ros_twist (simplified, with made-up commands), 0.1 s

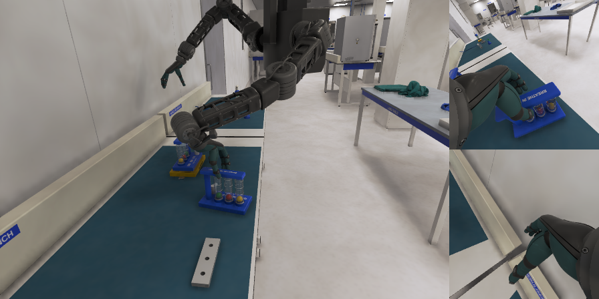R 505 -427 326, 0 0 -100, 100 0 0, 96, tips 15 -12 123, 21 106 124, 4 106 125, -13 107 122. L 516 406 142, -18 17 -97, 67 75 0, 47, tips 15 -16 124, 24 -77 125, 6 -77 125, -10 -41 62. Base. Camera 771 1177 555, -30 -87 -38, -94 35 -5

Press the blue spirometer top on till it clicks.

right_twist: {linear: {x: 0.000, y: 0.000, z: 0.000}, angular: {x: 0.00, y: 0.00, z: 0.00}}
right_gripper: {position: 0.096}
right_thumb: {thumb_x: 0.000, thumb_y: 0.000, thumb_z: 0.000}
right_index: {index_x: 0.000, index_y: 0.000, index_z: 0.000}
right_middle: {middle_x: 0.000, middle_y: 0.000, middle_z: 0.000}
right_ring: {ring_x: 0.000, ring_y: 0.000, ring_z: 0.000}
left_twist: {linear: {x: 0.000, y: -0.001, z: 0.064}, angular: {x: 0.00, y: 0.00, z: 0.00}}
left_gripper: {position: 0.047}
left_thumb: {thumb_x: 0.000, thumb_y: 0.000, thumb_z: 0.000}
left_index: {index_x: 0.000, index_y: 0.000, index_z: 0.000}
left_middle: {middle_x: 0.000, middle_y: 0.000, middle_z: 0.000}
left_ring: {ring_x: 0.000, ring_y: 0.000, ring_z: 0.000}
cmd_vel: {linear: {x: 0.000, y: 0.000}, angular: {z: 0.00}}
